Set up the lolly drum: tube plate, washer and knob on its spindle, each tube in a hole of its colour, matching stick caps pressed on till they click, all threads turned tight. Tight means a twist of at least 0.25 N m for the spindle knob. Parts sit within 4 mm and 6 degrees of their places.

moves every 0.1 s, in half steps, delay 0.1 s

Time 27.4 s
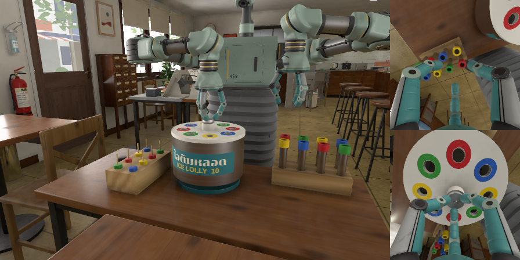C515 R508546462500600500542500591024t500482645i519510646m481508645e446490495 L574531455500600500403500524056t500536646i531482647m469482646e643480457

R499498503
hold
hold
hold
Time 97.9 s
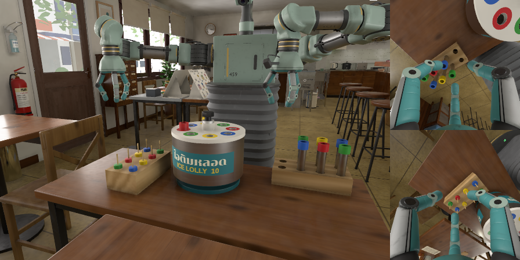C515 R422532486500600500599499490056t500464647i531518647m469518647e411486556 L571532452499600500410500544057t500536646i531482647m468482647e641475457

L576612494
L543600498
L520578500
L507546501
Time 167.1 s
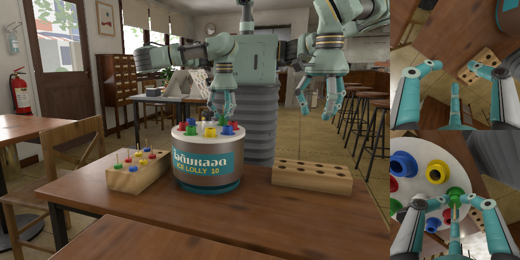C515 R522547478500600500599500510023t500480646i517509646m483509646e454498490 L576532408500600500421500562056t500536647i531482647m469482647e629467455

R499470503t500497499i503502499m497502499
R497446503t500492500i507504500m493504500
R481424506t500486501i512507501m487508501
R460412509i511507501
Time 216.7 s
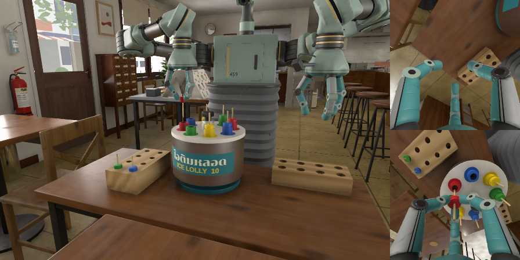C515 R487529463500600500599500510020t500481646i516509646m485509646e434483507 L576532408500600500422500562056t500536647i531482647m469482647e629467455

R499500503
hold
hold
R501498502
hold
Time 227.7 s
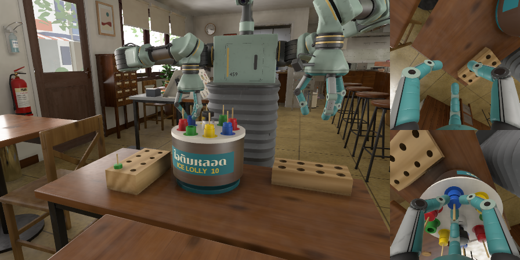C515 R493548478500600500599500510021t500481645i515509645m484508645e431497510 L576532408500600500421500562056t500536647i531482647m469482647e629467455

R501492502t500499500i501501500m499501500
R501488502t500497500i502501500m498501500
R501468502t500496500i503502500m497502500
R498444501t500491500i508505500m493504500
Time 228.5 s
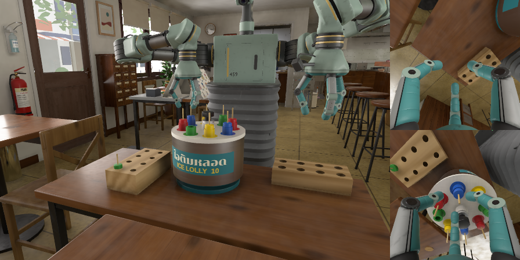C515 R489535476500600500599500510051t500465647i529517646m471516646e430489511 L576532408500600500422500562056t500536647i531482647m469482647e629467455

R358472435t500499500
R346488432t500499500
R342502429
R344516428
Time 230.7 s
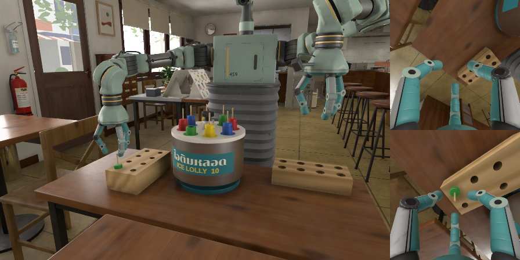C515 R431571448500600500599500510053t500466647i530518646m470517647e425502519 L576532408500600500422500562056t500536647i531482647m469482647e629467455

R502572504t500504500i496498500m504498500
R502548504t500501500i499499500m501499500
R502524504t500506498i494496498m507496498
Rt500501500i498499500m501499500
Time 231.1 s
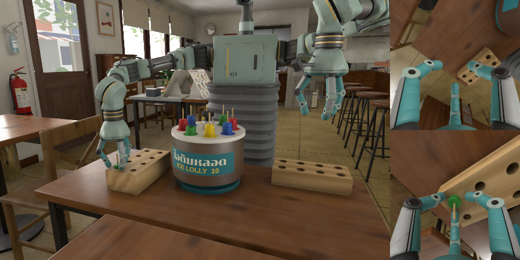C515 R431582449500600500599500510045t500470647i527515646m474515647e427509518 L576532408500600500422500562056t500536647i531482647m469482647e629467455

Rt500506498i494496498m506496498
Rt500505499i494497498m506496498
Rt500507498i493496497m508496497
Rt500496502i503502502m496503502
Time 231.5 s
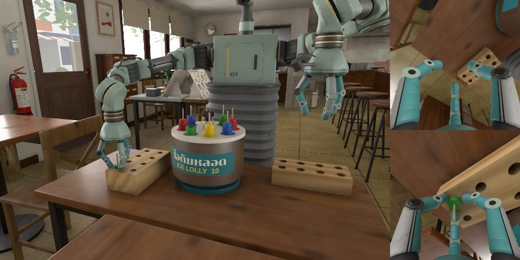C515 R432583449500600500599500510031t500476645i520512644m480511644e427510518 L576532408500600500422500562056t500536647i531482647m469482647e629467455

Rt500499502i502501503m499501503
Rt500507502i495497503m505497503
Ri492495501
Rt500506498i492496497m508496497
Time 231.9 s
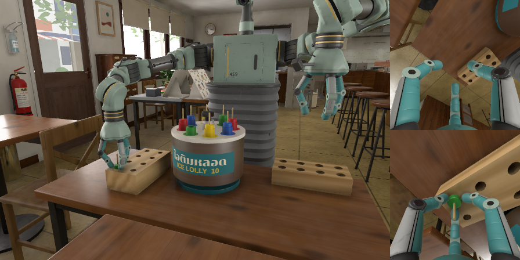C515 R432582448500600500599500510027t500479647i519511647m482511647e427509518 L576531408500600500422500562056t500536647i531482647m469482647e629467455

Rt500510494i487493492m513492492
Rt500515491i482489488m519489487
R502496504i483490490m518489489
R503476503m517490490
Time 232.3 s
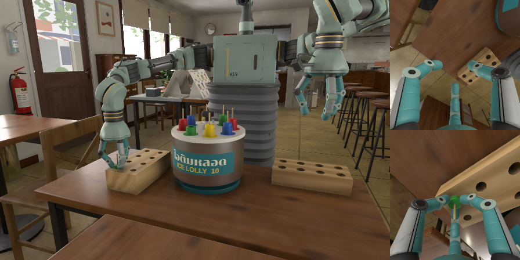C515 R431583448500600500599500510021t500481645i516509645m485509645e427509518 L576532408500600500422500562056t500536647i531482647m469482647e629467455

R503450503m516490490
R503410501
R503380501
R505356502
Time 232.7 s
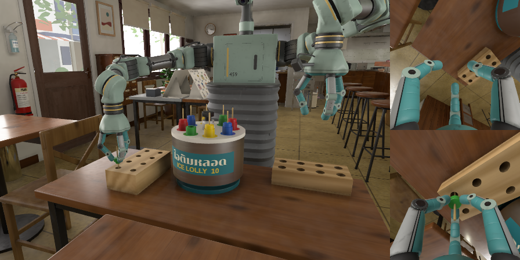C515 R432574448500600500599500510020t500482645i516509645m485509645e426506519 L576532408500600500422500562056t500536647i531482647m469482647e629467455

R512342503
R525338502
R538338502
R562348500
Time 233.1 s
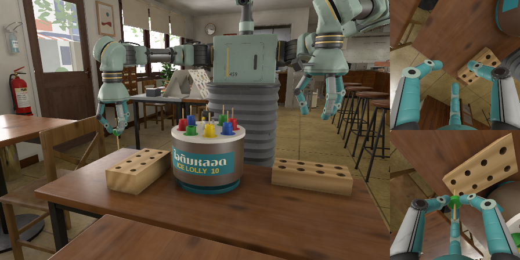C515 R434549448500600500599500510020t500482645i516509645m485509645e424493519 L576532408500600500422500562056t500536647i531482647m469482647e629467455

R584360501
R613388501
R634414500t500513494m515489491
R652448501
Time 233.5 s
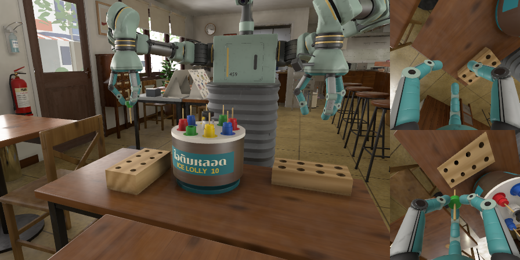C515 R448528448500600500599500510020t500482645i516509645m485509645e427480516 L576532408500600500422500562056t500536647i531482647m469482647e629467455

R661472501
R663490500e559508431
R659500502e564514429
R643508501500500500500e564520433
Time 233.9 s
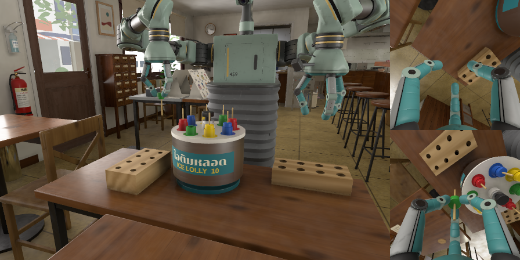C515 R474523448500600500599500510020t500481645i516509645m485509645e435477508 L576532408500600500422500562056t500536647i531482647m469482647e629467455

R620516502
R579528504
R543536502
R514530502i484489490
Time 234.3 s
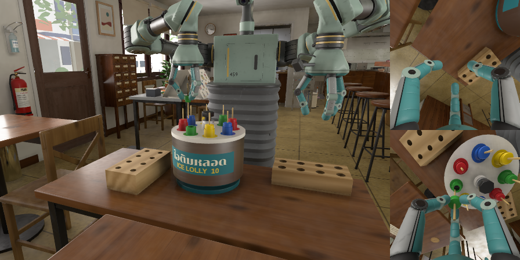C515 R492527448499600500599501510020t500481645i516509645m485509645e444480498 L576532408500600500422500562056t500536647i531482647m469482647e629467455

R503516503
hold
hold
hold
R501520502
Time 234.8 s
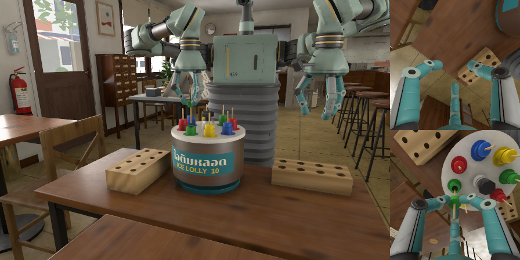C515 R493530448500600500599500510020t500481646i516509645m485509645e445483497 L576532408500600500422500562056t500536647i531482647m469482647e629467455

R501544502
R499570503
R499580503
R499572503
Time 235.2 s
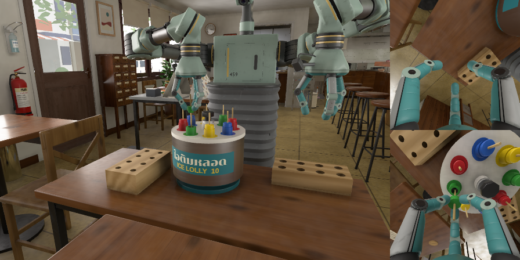C515 R493536448500600500599500510021t500481646i516509645m485509645e444487497 L576532408500600500421500562056t500536647i531482647m469482647e629467455

R501556502
R501540502t500514493i485490491m515489491
R502530504
R500526504
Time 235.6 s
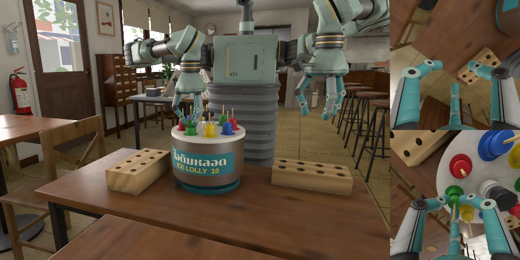C515 R493546448500600500599500510021t500481646i516509645m485509645e444494497 L576532408500600500422500562056t500536647i531482647m469482647e629467455

R500526504
R499526503
R499522503i483491491m517491490
R497510503
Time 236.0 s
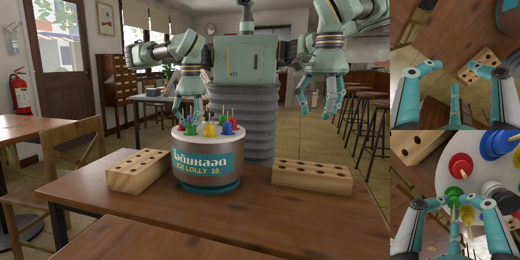C515 R494548448500600499599500510021t500480646i516508645m485508644e444495497 L577531408500600500422500562056t500536647i531482647m469482647e629467455

R497498503
R499496503
R500496504
hold
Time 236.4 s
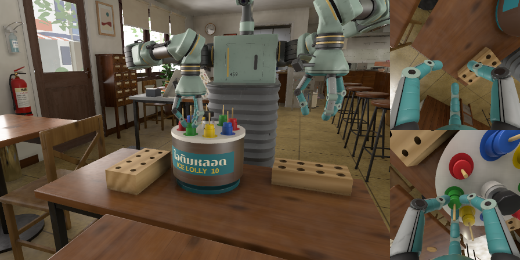C515 R493548447500600500599500510021t500481645i516509645m485509645e444495497 L576532408500600500422500562056t500536647i531482647m469482647e629467455

hold
hold
hold
hold
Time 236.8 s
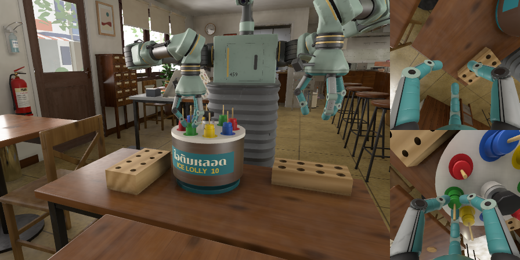C515 R493548448500600500599500510021t500481645i516509645m485509645e444495497 L576532408500600500422500562056t500536647i531482647m469482647e629467455

R501496502t500507498i491495496m509494496
R499494503t500499500i499500500m501500500
R499492503t500499500i501501500m499501500
R499488503t500498500i502501500m498501500
R501468502t500497499i503502499m497502499
R496444502t500491500i508504500m492504500
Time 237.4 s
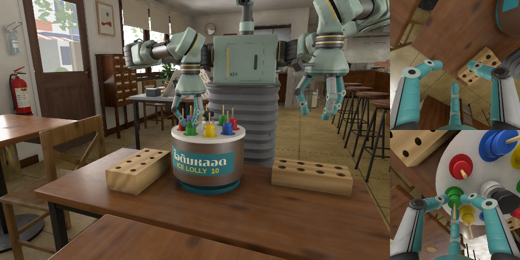C515 R493547448500600500599500510026t500478646i518510646m483510645e444494497 L576532408500600500422500562056t500536647i531482647m469482647e629467455

R480422500t500487501i512507501m487507501
R455412498t500488501i511507501
R412422496m492505501
R374440494
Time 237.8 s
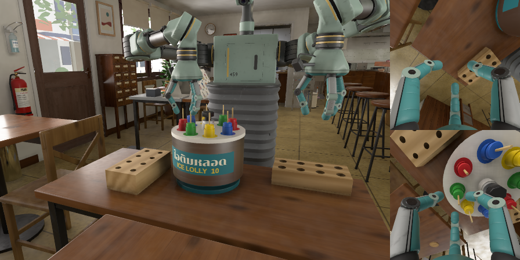C515 R489535447500600500599500510051t500466646i529517646m471516646e443487498 L576532408500600500422500562056t500536647i531482647m469482647e629467455

R345462492
R333478491
R329490490
R330496490
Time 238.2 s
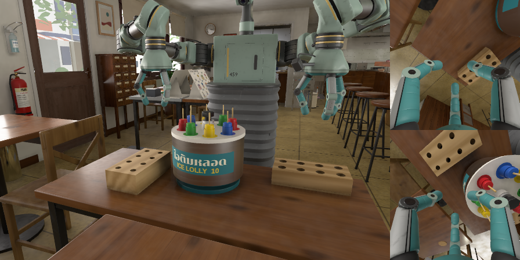C515 R465529445500600500599500510056t500464646i531518646m469518646e434480507 L576532408500600500422500562056t500536647i531482647m469482647e629467455

R340502492
R353504492
R386510495
R420514497
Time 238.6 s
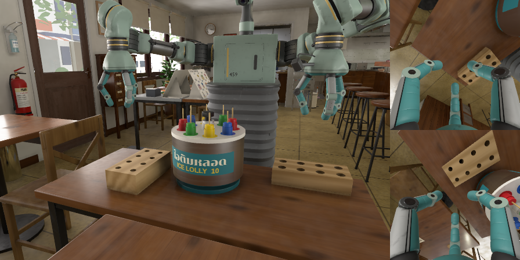C515 R438530443500600500599499510056t500464646i531518646m469518646e430479513 L576532408500600500422500562056t500536647i531482647m469482647e629467455

R455512498
hold
R495500502
hold
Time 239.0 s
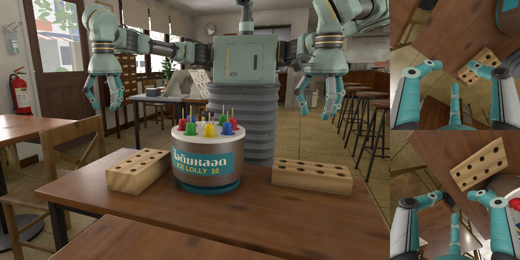C515 R430532443500600500599500510056t500464646i531518646m469518646e429480513 L576532408500600500422500562056t500536647i531482647m469482647e629467455

hold
hold
hold
hold
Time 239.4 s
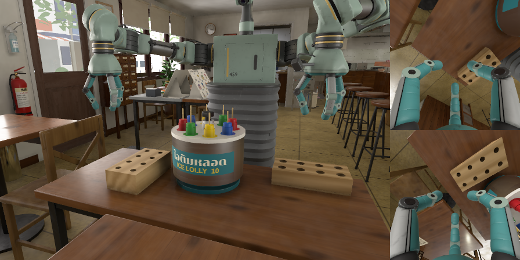C515 R430532443500600500599500510056t500464646i531518646m469518646e429480514 L576532408500600500422500562056t500536647i531482647m469482647e629467455

R503496503
hold
hold
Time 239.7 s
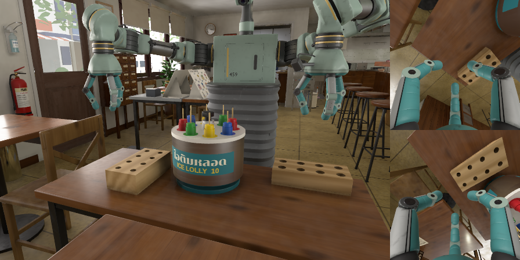C515 R430532443500600500599500510056t500464646i531518646m469518646e429480514 L576532408500600500422500562056t500536647i531482647m469482647e629467455

hold
hold
hold
hold
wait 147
done
